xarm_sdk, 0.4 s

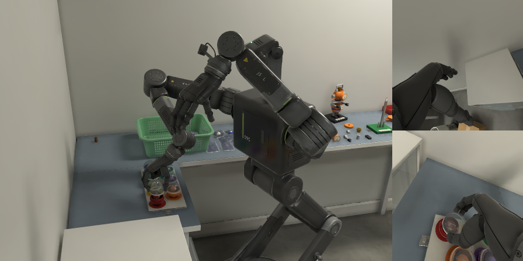R 416 -174 82, 12 16 -98, 81 -58 0, 48, tips 15 15 125, 24 77 125, 6 78 125, -10 42 56, -22 42 51. L 485 199 516, 0 0 -100, -100 0 0, 96, tips 15 12 123, 21 -106 124, 4 -106 125, -13 -107 122, -28 -104 102. Base. Camera 1013 1034 952, -49 -76 -42, -84 54 0
right.set_servo_cartesian([416.4, -173.8, 82.3, -180.0, -11.6, 54.4])
right.set_gripper_position(423)
right.move_thumb(15.3, 14.5, 124.6)
right.move_index(24.3, 76.8, 125.2)
right.move_middle(6.0, 77.8, 125.3)
right.move_ring(-10.0, 42.3, 56.1)
right.move_little(-21.9, 41.9, 50.9)
left.set_servo_cartesian([484.6, 198.8, 516.1, 179.9, -0.2, -89.9])
left.set_gripper_position(850)
left.move_thumb(15.1, 12.0, 123.1)
left.move_index(21.1, -105.7, 124.2)
left.move_middle(4.0, -106.2, 125.3)
left.move_ring(-12.5, -106.9, 121.5)
left.move_little(-28.1, -104.4, 102.2)
base.move(0.0, 0.0, 0.0)

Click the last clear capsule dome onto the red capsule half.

right.set_servo_cartesian([417.3, -172.2, 64.1, -180.3, -11.9, 54.4])
right.set_gripper_position(294)
right.move_thumb(18.4, 51.4, 114.4)
right.move_index(22.5, 58.3, 121.2)
right.move_middle(5.2, 59.8, 119.3)
right.move_ring(-10.5, 41.9, 56.7)
right.move_little(-21.5, 41.9, 50.8)
left.set_servo_cartesian([484.1, 198.8, 516.3, 179.9, -0.2, -89.9])
base.move(-0.1, 0.3, 0.0)
